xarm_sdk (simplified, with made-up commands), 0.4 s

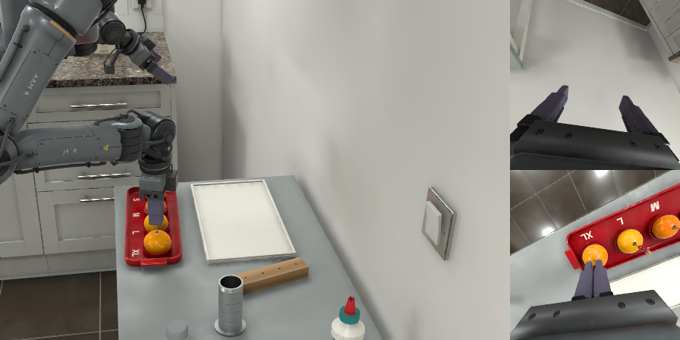R 167 -179 95, 0 5 -100, 51 86 4, 6. L 375 341 248, 73 18 -66, 2 96 28, 94. Base. Camera -244 -1402 854, 42 79 -45, 89 -46 3
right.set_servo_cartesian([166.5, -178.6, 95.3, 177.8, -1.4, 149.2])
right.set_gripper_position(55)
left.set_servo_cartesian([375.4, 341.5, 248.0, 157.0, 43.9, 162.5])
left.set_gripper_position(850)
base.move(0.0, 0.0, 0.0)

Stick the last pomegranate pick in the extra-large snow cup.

right.set_servo_cartesian([166.4, -178.6, 95.4, 177.8, -1.4, 149.2])
right.set_gripper_position(191)
left.set_servo_cartesian([375.3, 341.7, 247.9, 157.0, 43.9, 162.5])
base.move(-0.1, -0.1, 0.0)
